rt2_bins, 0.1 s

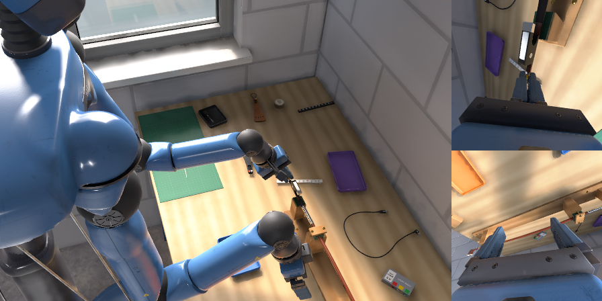R 455 -307 988, 33 -8 -94, 34 94 4, 94. L 620 41 896, 57 -7 -82, -81 11 -57, 8. Camera 52 -764 2040, 28 62 -73, 91 -41 0

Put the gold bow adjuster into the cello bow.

0 128 128 128 128 128 128 0 127 128 128 128 128 128 193
